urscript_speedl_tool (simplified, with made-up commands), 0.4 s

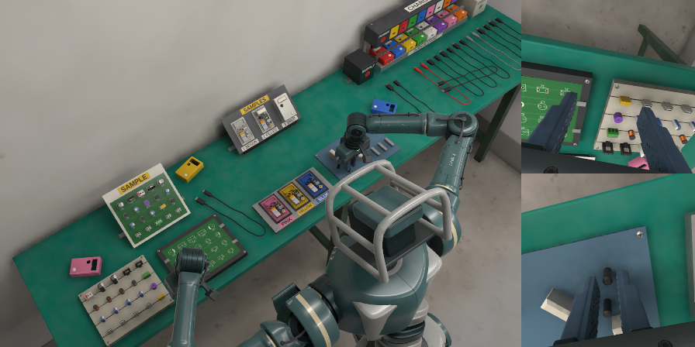R 253 1433 1069, 0 100 0, -80 0 -60, 18. L -255 1341 592, -24 97 9, -79 -14 -60, 60. Base. Camera 1474, -3 81 59, 100 3 0

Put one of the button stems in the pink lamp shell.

right: speedl(in_tool([0.001, 0.000, 0.016, 0.00, 0.00, -0.02]), a=5)
right: rq_move(235)
left: speedl(in_tool([0.000, 0.000, 0.000, 0.00, 0.00, 0.00]), a=5)
left: rq_move(115)
set_base([0.000, 0.000, 0.000])
